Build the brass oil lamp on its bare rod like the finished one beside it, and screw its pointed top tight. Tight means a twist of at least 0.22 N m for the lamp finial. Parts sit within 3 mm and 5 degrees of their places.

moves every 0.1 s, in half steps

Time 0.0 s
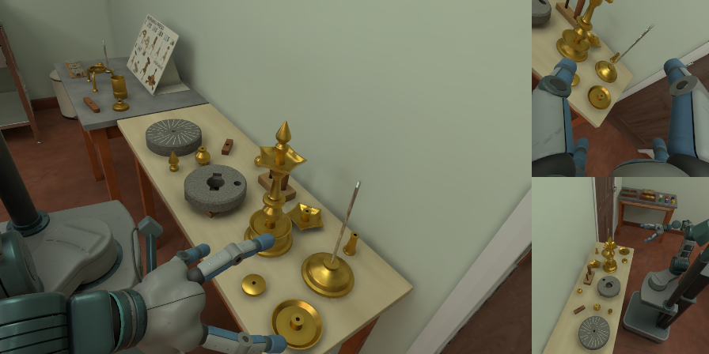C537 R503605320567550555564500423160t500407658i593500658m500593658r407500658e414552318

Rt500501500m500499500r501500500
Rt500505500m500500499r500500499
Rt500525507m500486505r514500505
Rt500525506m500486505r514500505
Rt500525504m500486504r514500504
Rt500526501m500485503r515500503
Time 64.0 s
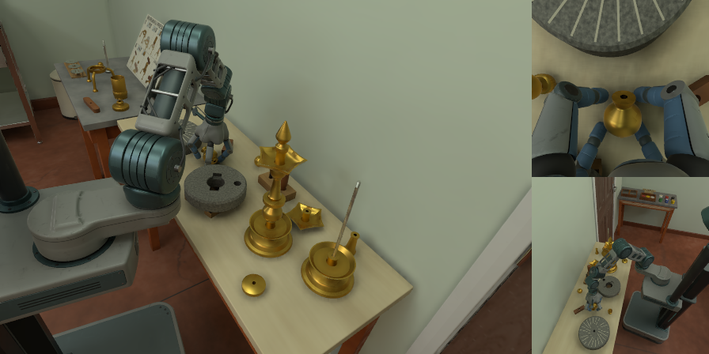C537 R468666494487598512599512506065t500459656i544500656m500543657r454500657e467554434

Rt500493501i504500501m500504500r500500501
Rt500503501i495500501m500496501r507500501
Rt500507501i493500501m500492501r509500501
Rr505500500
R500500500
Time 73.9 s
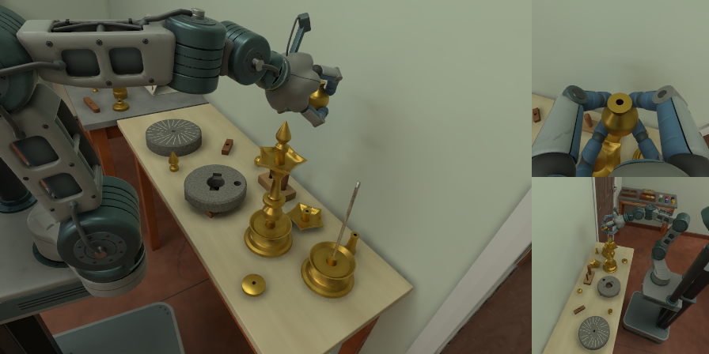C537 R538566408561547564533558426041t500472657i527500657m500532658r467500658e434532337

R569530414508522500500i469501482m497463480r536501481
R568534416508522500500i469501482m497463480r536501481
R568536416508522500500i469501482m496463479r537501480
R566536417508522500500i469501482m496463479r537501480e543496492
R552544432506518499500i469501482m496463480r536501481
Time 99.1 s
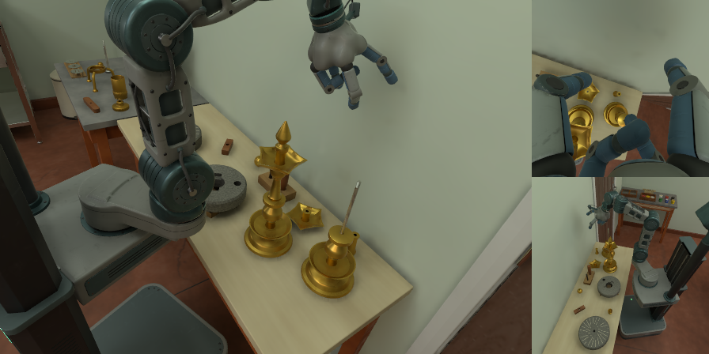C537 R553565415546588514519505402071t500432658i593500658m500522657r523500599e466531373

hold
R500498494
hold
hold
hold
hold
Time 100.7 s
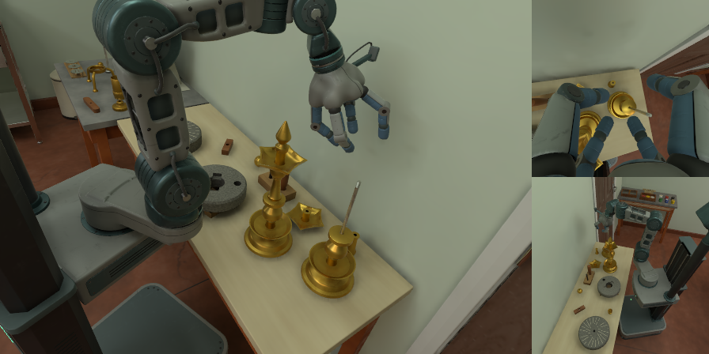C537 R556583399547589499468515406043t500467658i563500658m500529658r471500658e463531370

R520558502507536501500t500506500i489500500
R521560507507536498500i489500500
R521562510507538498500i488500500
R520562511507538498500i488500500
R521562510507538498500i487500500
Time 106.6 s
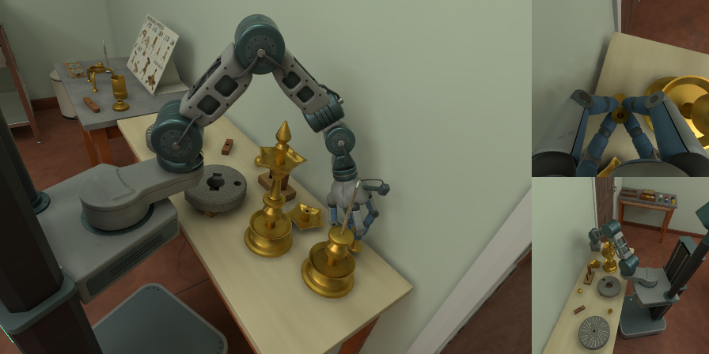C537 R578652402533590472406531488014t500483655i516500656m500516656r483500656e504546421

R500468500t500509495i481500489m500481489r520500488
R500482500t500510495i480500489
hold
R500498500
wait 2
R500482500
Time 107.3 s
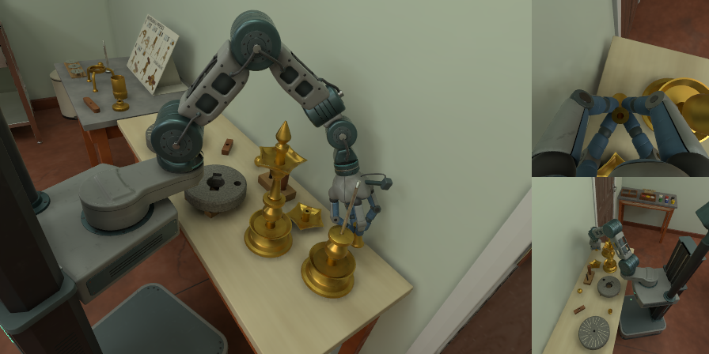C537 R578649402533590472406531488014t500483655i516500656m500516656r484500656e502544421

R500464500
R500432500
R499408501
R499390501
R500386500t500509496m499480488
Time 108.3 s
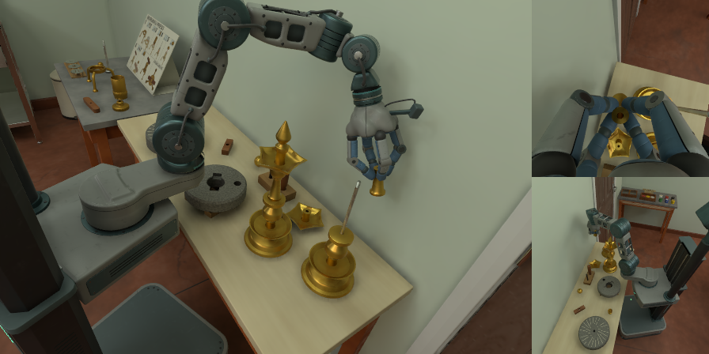C537 R578600402534590472406531488014t500483655i516500656m500516656r484500656e487535420

R484400502500496503500
R469416503501490504500
R452432507503484506500
R431452508503478506500
R414470512503474508500
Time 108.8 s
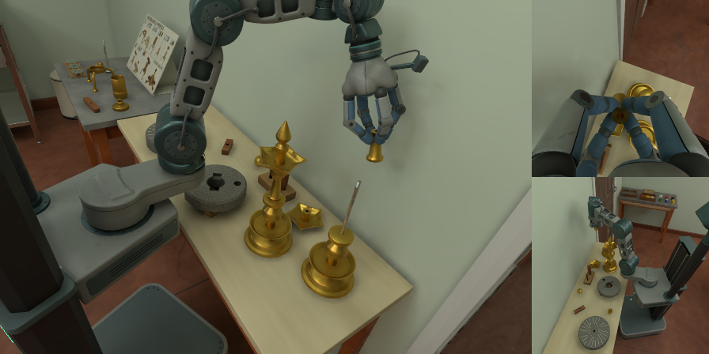C537 R568580404534591477407529478014t500483655i516500656m500516656r484500656e480533419

R405486506503470511500
R412494499504466513500i481501489m499480488r521501488
R436498480503464514500i481501490m499480489r521501488
R465498461503464514500i481501490m499480489r521501488
R502500441503466514500i481501490m499480489r521501488
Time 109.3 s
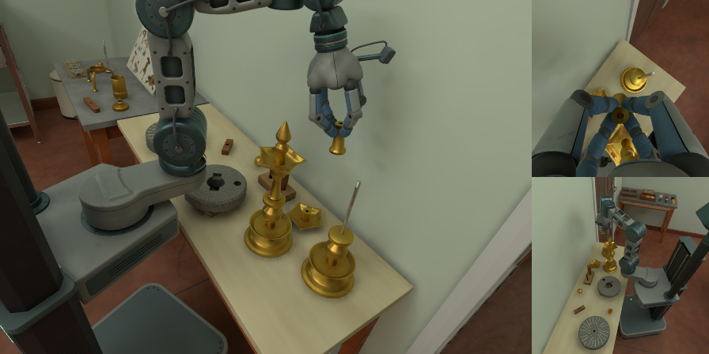C537 R549578402529595489415521451014t500483655i516500656m500516656r484500656e462531412

R528498422502466513500i481501489m499480488r521501488
R544496414502466513500i481501489m499480488r521501488
R547496417502470510500i481501489m499480488r521501488
R537498436502478507500i481501489m499480488r521501488
R523498461501486504500i481501489m499480488r521501488
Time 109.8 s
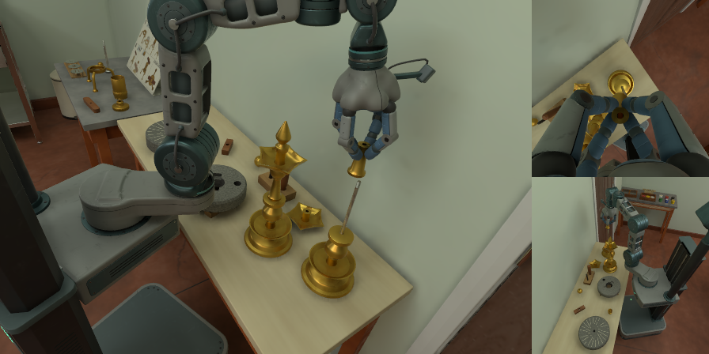C537 R558578382521598497430513430014t500483655i516500656m500516656r484500656e475531394

R512498484i481501489m499480488r521501488
R504498496500498500500i481501489m498480488r521501488
Ri481501489m498480488r521501488
Ri481501489m498480488r521501488
Ri481501489m498480488r521501488
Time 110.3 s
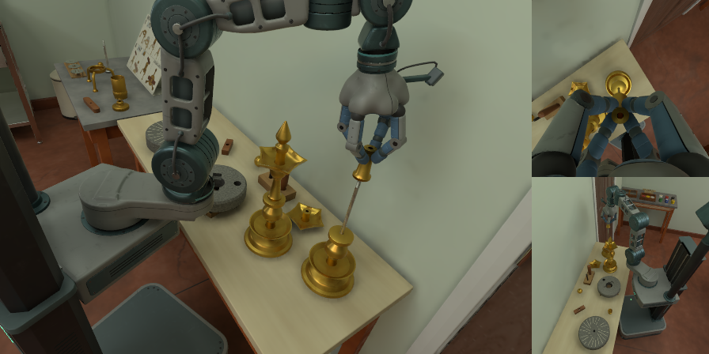C537 R559578380520598498432512428014t500483655i516500656m500516656r484500656e477531390

R500502500i481501489m498480488r521501488
R500504500i481501489m498480488r521501488
R500508500i481501489m498480488r521501488
R499512501501500501500i481501489m498480488r521501488
R499514501t500508496i481501489m498480488r521501488
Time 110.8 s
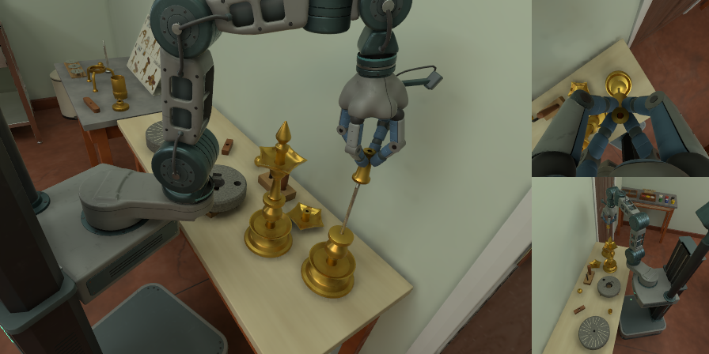C537 R559580380520598498432512428014t500483655i516500656m500516656r484500656e476531390

R499514499i481501489m498480488r521501488
R500512500i481501489m498480488r521501488
R500508500i481501489m498480488r521501488
Ri481501489m498480488r521501488
R499500499i481501489m498480488r521501487
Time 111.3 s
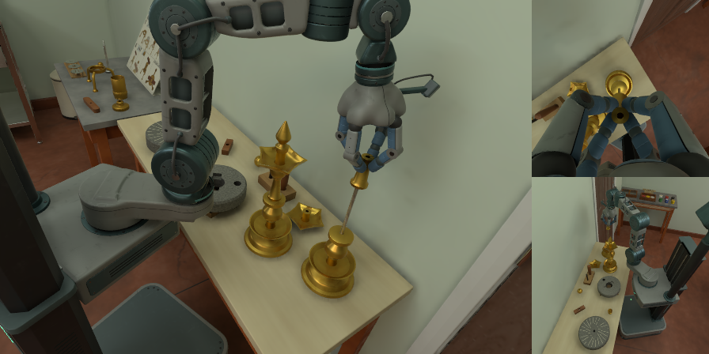C537 R560583380520598498432512428014t500483655i516500656m500516656r484500656e476531390

Ri481501489m498480488r521501487
Ri481501489m498480488r521501487
Ri481501489m498480488r521501488
R500500500i481501489m498480488r521501488
R499510501i481502489m498480488r521501488
R499522501i481502489m498480488r521501488
R500542500i481502489m498480488r521501488
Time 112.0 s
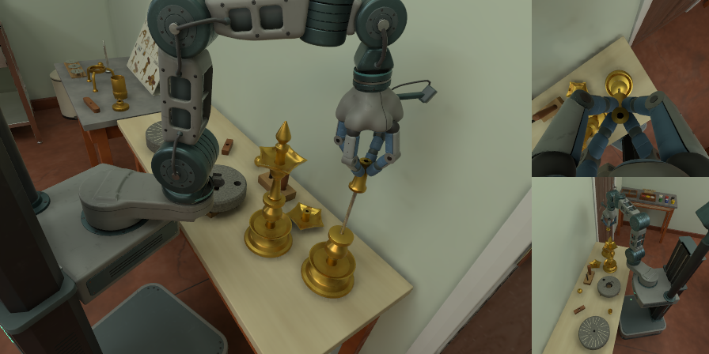C537 R559586380520598498432513428014t500483655i516500656m500516656r484500656e476531390

R500560500i481502489m498480488r521502488
R500572500i481502489m498480488r521502488
R499576501i481502489m498480488r521502487
R499578501i481502489m498480488r521502487
R500576500i481502489m498480488r521502488
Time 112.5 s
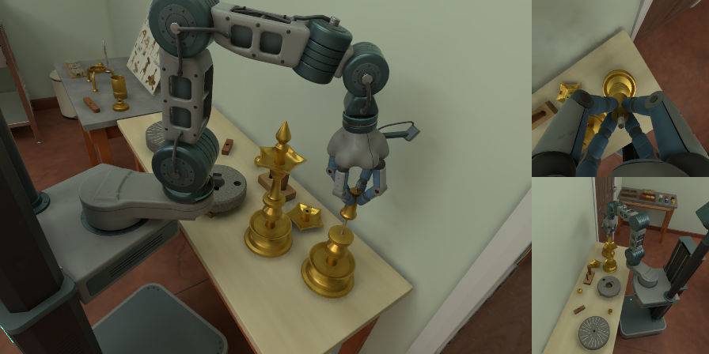C537 R559606380519598498432512428014t500483655i516500657m500516656r484500656e476531391

R500570500i481502489m498480488r521502488
R500562500i481502489m498480488r521502488
R500542500i481502489m497480488r521502488
R500522500i481502489m497480488r521502488
R499506501i481502489m497480488r521502488
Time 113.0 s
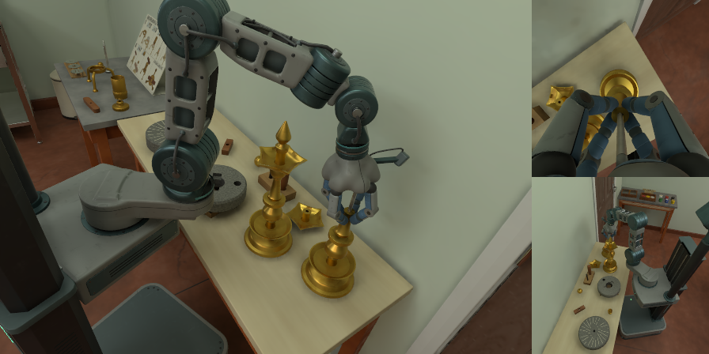C537 R559618380520598498432512428014t500483655i516500657m500516656r484500656e479531391

R499502501i481502489m497480488r521502488
Ri481502489m497480487r521502487
Ri481502489m497480487r521502487
Ri481502489m497480488r521502487
Rt500504498i490501495m499490495r511501494
Rt500501500i499500500m500500501r500500501
Rt500498500i502500500m500502500r498500500
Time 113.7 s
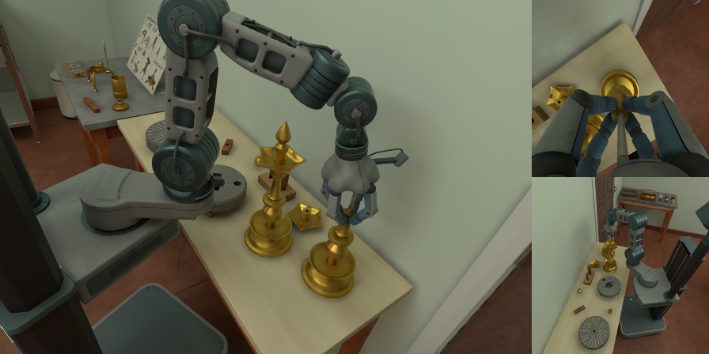C537 R559618380520598498432512428016t500482656i517500657m500517657r482500657e479531391

Rt500496500i504500500m500504500r496500500
Rt500489500i512500499m500512499r489500499
R500500500t500480501i520500500m500519500r482500500
Rt500486501i515500500m500515501r485500501
Rt500493501r491500501
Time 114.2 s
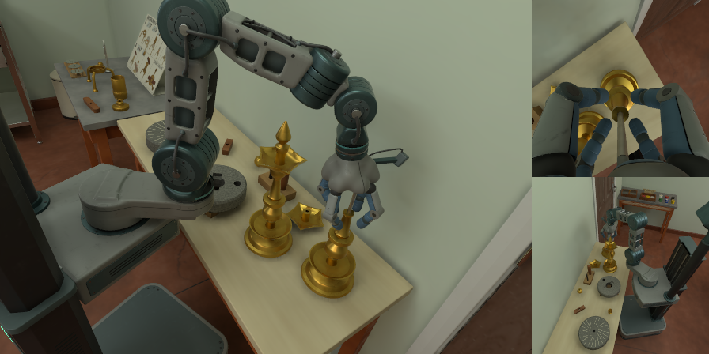C537 R560618380520598498432513428051t500464657i535500657m500534657r466500657e479531391

hold
hold
R500492500
R500478500
R500450500
R500422500
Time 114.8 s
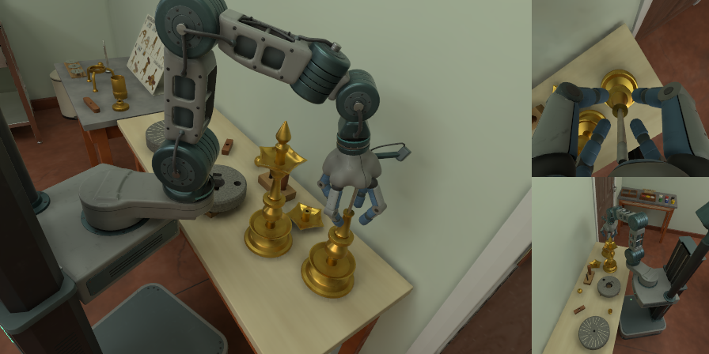C537 R560613380520598498432513428052t500464657i536500657m500535657r465500657e478531391

R499402501
R497394503
R496398507499496501500
R493410516499492501500
R489428528497486500500
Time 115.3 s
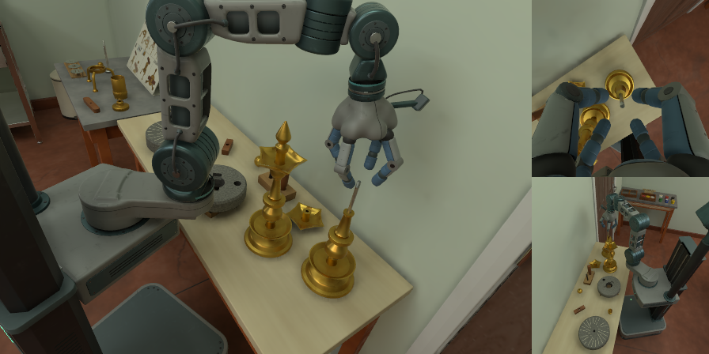C537 R559588382520598498434512426052t500464657i536500657m500535657r465500657e474531392

R482444539497480500500
R477462550496472499500
R473478560497468497500
R470490568494464497500
R467496571494462497500
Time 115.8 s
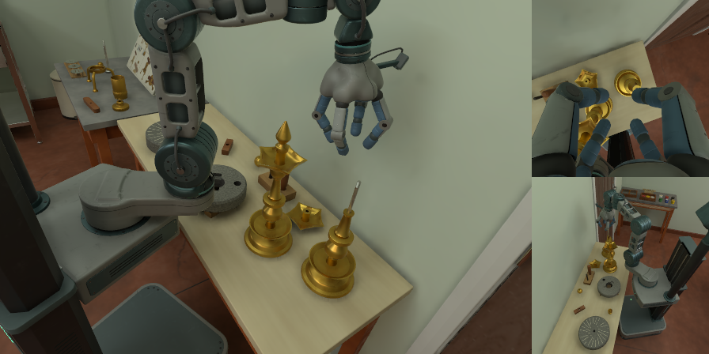C537 R553578395522597500455510412052t500464657i536500657m500535657r465500657e468531397

R467498574494462497500
R467498571494462497500
R467498571494462497500
R466498576494462497500
R469496573493462496500
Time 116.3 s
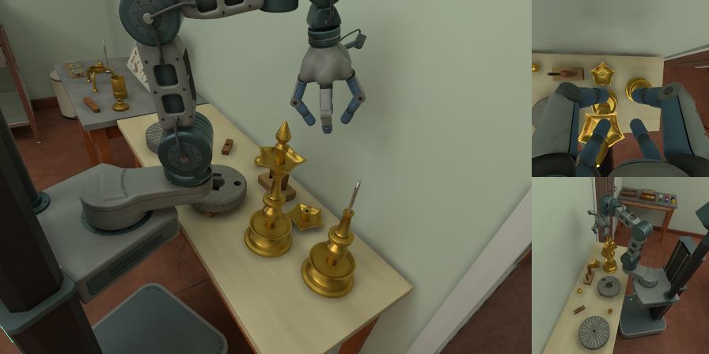C537 R544578415525597503488506401052t500464657i536500657m500535657r465500657e458532405

R469498573493462496500
R467498574494462494500
R467498571494462494500
R467498571493462496500
R466498576493462496500
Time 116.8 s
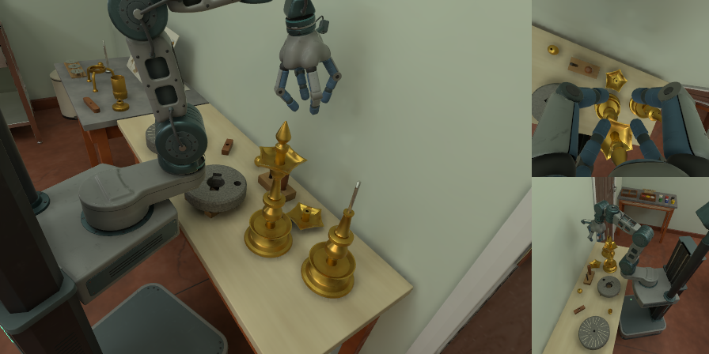C537 R536577434528596506523499403052t500464657i536500657m500535657r465500657e450532413

R466498573494462494500
R466498570494462494500
R467498571493462496500
R467498574493462496500
R469498573493462493500
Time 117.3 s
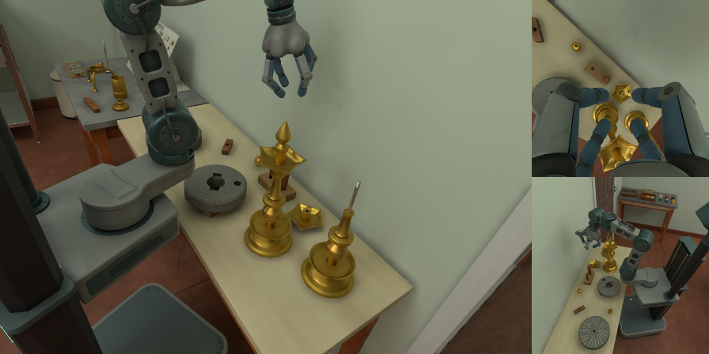C537 R527577453529595510555492417052t500464657i536500657m500535657r465500657e444532418

R467496571493462493500
R466496573493462493500
R467498574493462493500
R469498573493464493500
R467498571493464493500
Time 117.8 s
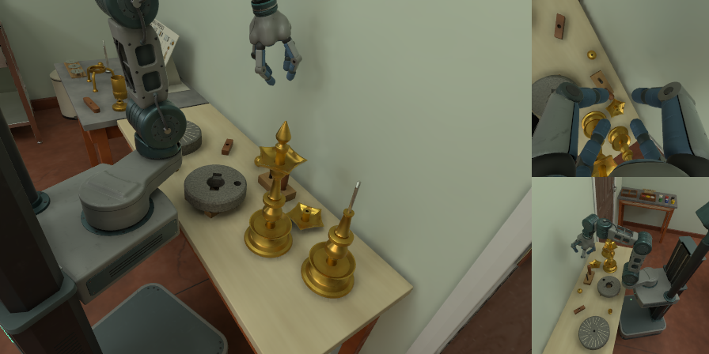C537 R518576472531594514579483441052t500464657i536500657m500535657r465500657e440531425

R469502570496464493500
R470510566496466493500
R476524557494470494500
R478538548494474494500
R484554537499480496500
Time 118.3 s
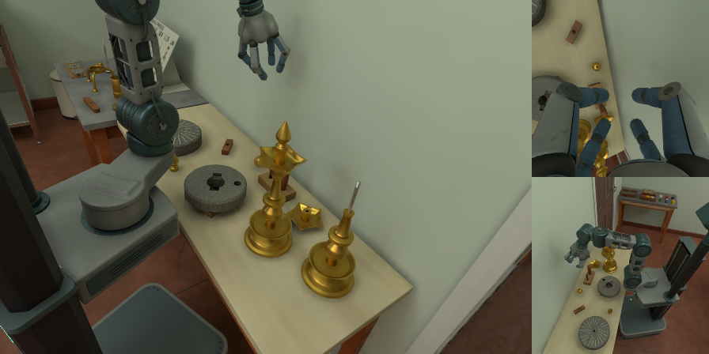C537 R511581488532593518591475467052t500464657i536500657m500535657r465500657e439531429

R489568526500486497500
R492584517499492499500
R496600507499496499500
R499610501
R500614497
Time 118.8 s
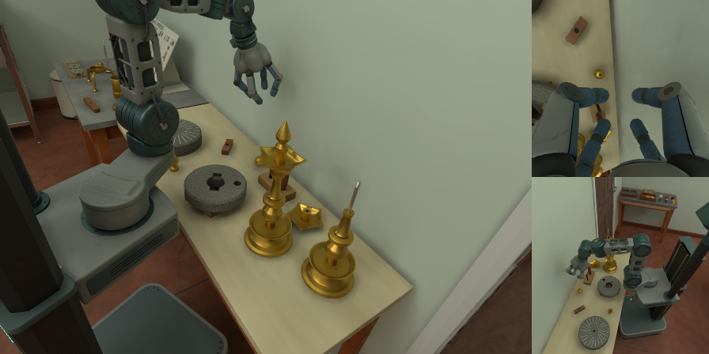C537 R509604493532593519593473474052t500464657i536500657m500535657r465500657e440531429

R501614499
R501614499
R501614499
R501614496
R500610497
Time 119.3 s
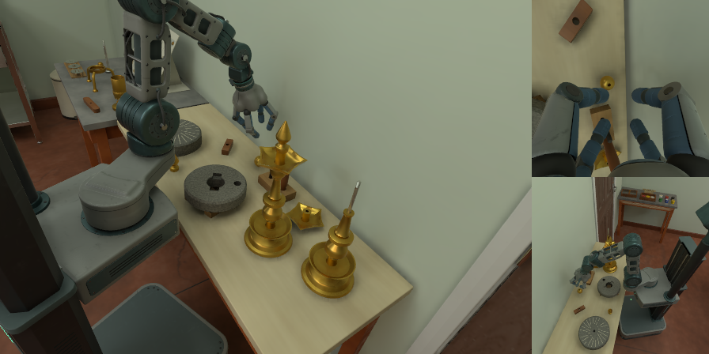C537 R509634493532593519593473474052t500464657i536500657m500535657r465500657e448532438

R500604497
R501584499
R501556499
R501530499
hold
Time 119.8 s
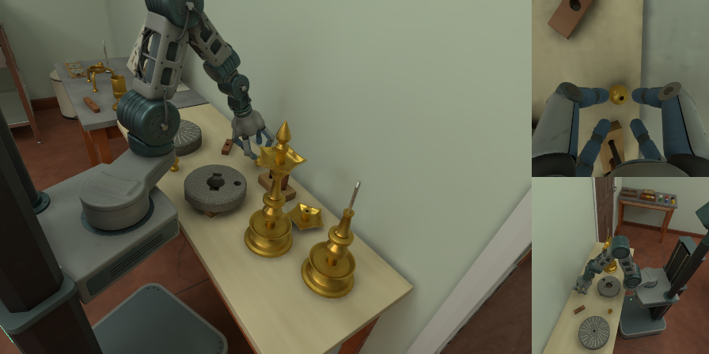C537 R509653493532593519593473474052t500464657i536500657m500535657r465500657e458535449

R501502499
hold
hold
R504516504
R511532508
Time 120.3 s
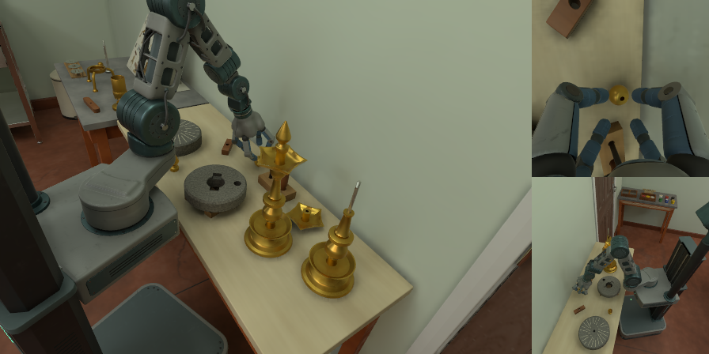C537 R510654493532593519593473474052t500464657i536500657m500535657r465500657e459536450

R517550514
R519556512501500501500
R513544510
R507526504
R501510501
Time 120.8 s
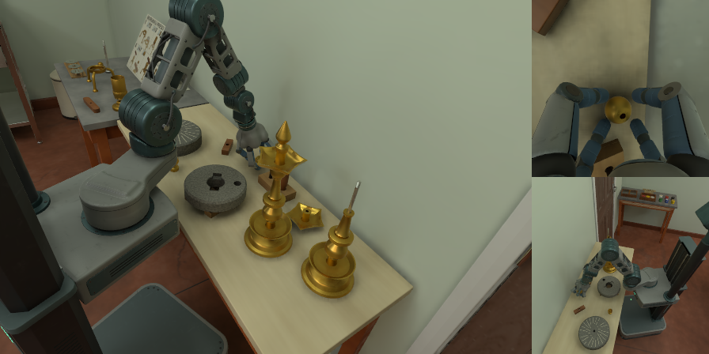C537 R513665495532593519593474474052t500464657i536500657m500535657r465500657e467542458

hold
R500502500
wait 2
Rt500504500i496500500m500495500r504500500
hold
Rt500504500m500495500r504500500
Rt500504500i496500500m500495500r504500500
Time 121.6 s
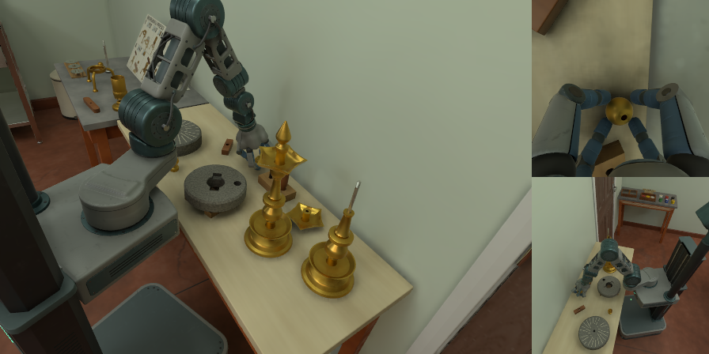C537 R513666495532593520593474474044t500468657i533500657m500531657r468500657e468542458

Rt500504500m500495500r504500500
Rt500504500i496500500m500495500r504500500
Rt500499500i496500500m500495500r499500500
Rt500499500m500500499r499500500
Ri496500501
Ri496500500m500501499
Rt500501500i499500500m500498500r501500500
Rt500509497i488500495m500486495r513500495
Rt500513494i481500490m500479491r521500491
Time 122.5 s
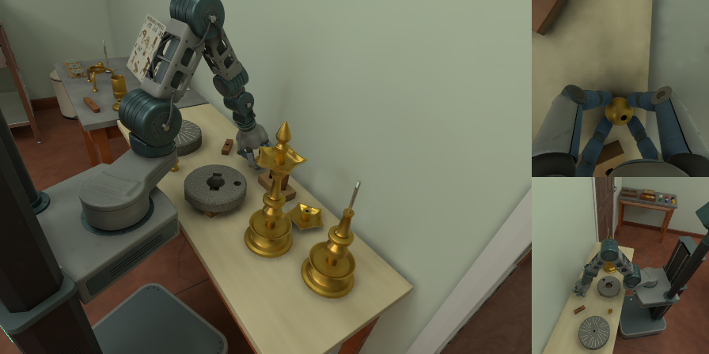C537 R513666495532593520593474474037t500471657i526500657m500527657r471500657e468542458

Rt500514494i478500489m500477489r523500490
R500494500t500515493i478500488m500476488r523500489
R500488500t500514494
R500476500t500515493i477500488m500475487r525500488
R499462499t500516493i476500487m500474486r526500487
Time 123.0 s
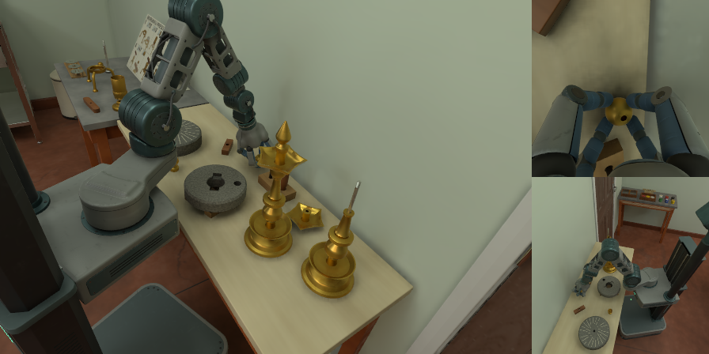C537 R513664495532593520593474474034t500472656i525500657m500525657r472500657e467541457

R500458500t500517492i474500486m500472485r528500486
R500466500t500519491i471500483m500469482r531500483
R500480500t500520490i470500482m500468481r532500482
hold
hold
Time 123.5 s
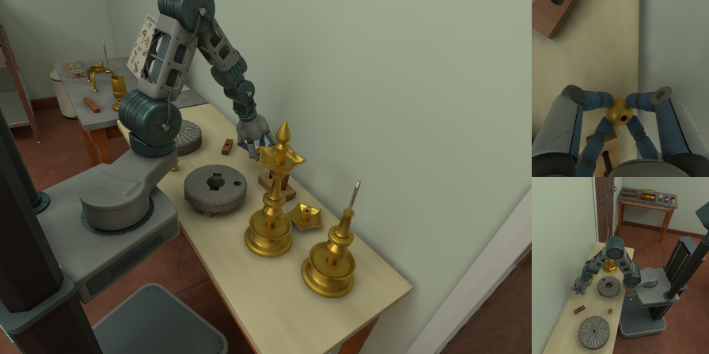C537 R513657495532593520593474474034t500473656i525500656m500525657r472500657e463538453

hold
R500482500
R500462500
R500432500
R500406500
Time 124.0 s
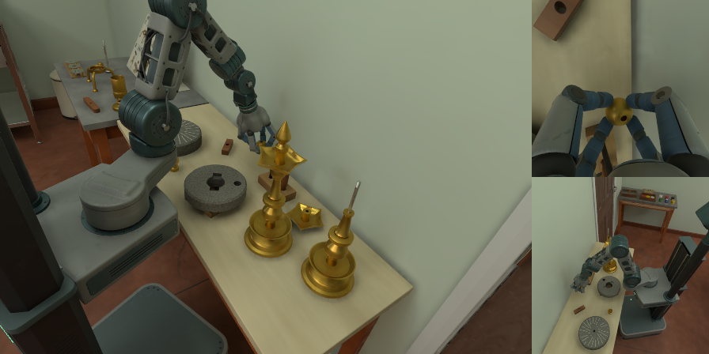C537 R513647496532593520593474474034t500473656i525500656m500525657r472500657e459535448

R501388499
R501382499
R500382500
R500382500e455494463
R500382500
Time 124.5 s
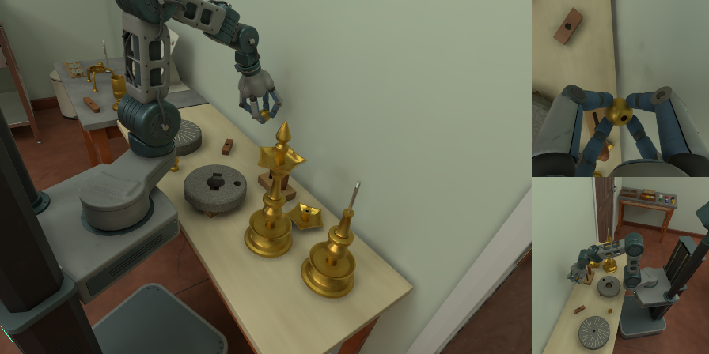C537 R513617495532593520593474474034t500473656i525500656m500525657r472500657e446531435

R500382497
R503390489
R508400477500504500500
R513412463500506500500
R516424449500508500500
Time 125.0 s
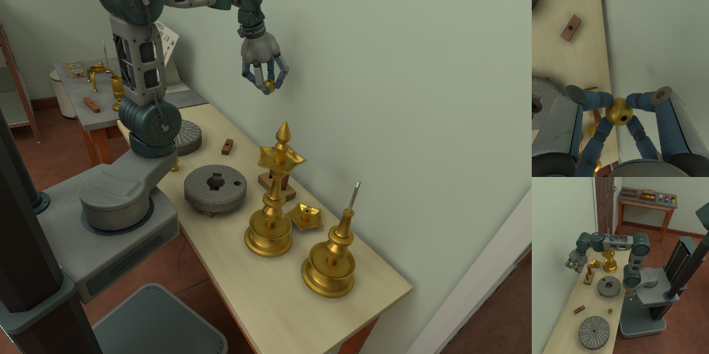C537 R515591489532593519592474471034t500473656i525500656m500525657r472500657e441531429

R521440432500512500500
R525452419499514499500
R531464405499516499500
R532470395500516500500
R532474389500518500500
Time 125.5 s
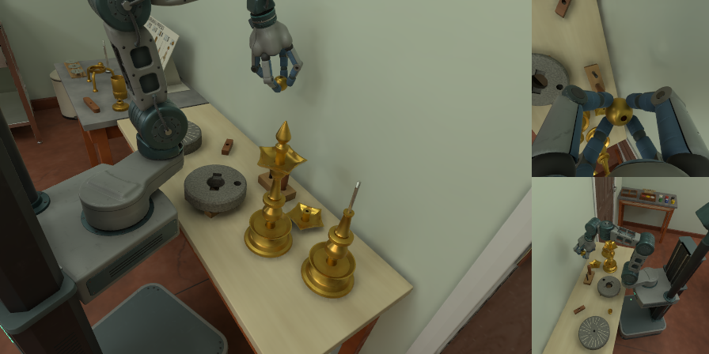C537 R522581466535592515588473460034t500473656i525500656m500525657r472500657e438532421

R533476390500518500500
R532476392499518501500t500519491i470500483m500467480
R535476389499518501500
R535478389500518500500
R533480390499518499500
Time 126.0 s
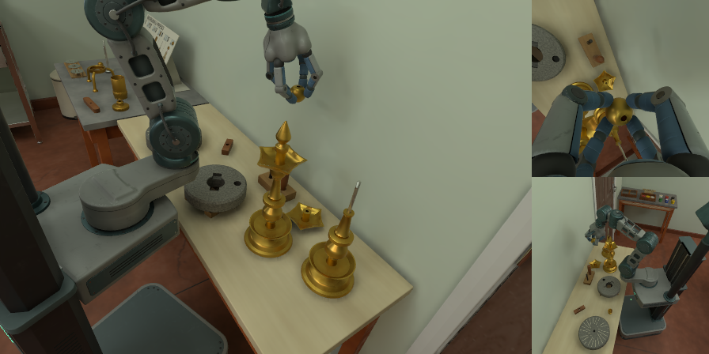C537 R531575437537593509580474446034t500472656i525500656m500525657r472500657e439534415

R532486389499518499500
R532494392500518500500
R533502390500518500500
R533508390500518500500
R531516393500516500500e525498477
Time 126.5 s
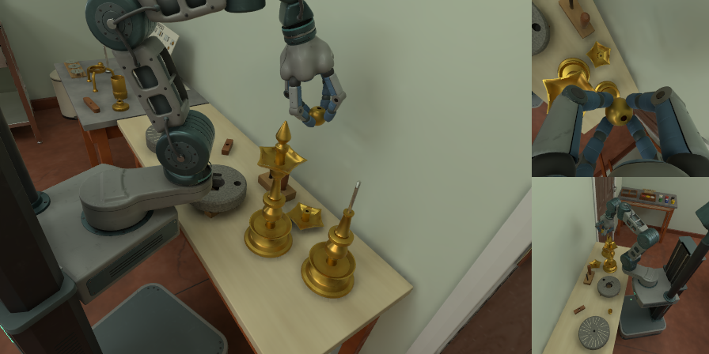C537 R539575408538592503570473434034t500472656i525500656m500525657r472500657e445536406

R530522391500516500500e527494484
R532526392500518500500e531494485
R535526398500518500500e536492482
R549528417497514500500e552486483
R565528441497508500500e563482483
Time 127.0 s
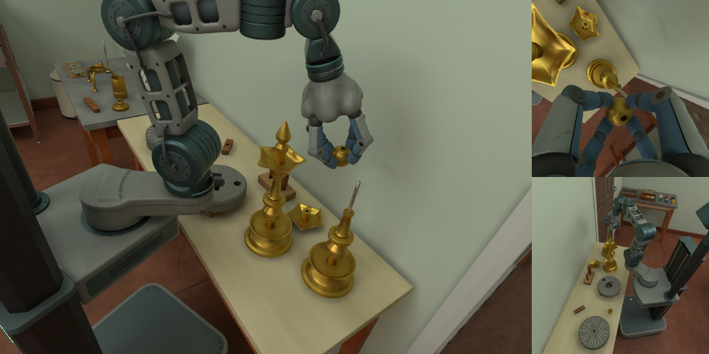C537 R550583383537593498561474425034t500473656i525500656m500525657r472500657e455533401

R567522470499504499500
R556516488
R531506499
hold
hold
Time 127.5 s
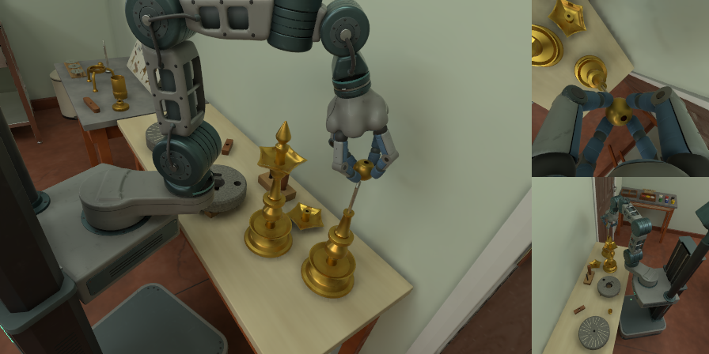C537 R560586380538592497560473424034t500472656i525500656m500525657r472500657e465531398

R499498501
hold
R501500501
R500502500
R500506500499500501500
